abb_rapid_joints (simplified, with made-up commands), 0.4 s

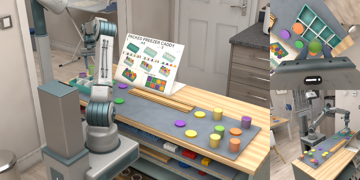R joints -30 36 30 77 -18 72 13, 438 438 148, 0 -1 -100, -75 66 -1, 47. Torso joints 490. Base. Camera -840 -947 910, 69 57 -44, 63 -78 -2
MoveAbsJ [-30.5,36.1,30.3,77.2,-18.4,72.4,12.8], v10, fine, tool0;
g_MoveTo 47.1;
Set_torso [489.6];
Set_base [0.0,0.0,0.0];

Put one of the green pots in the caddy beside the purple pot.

MoveAbsJ [-33.5,39.2,30.0,72.4,-19.3,73.8,14.3], v80, fine, tool0;
g_MoveTo 34.3;
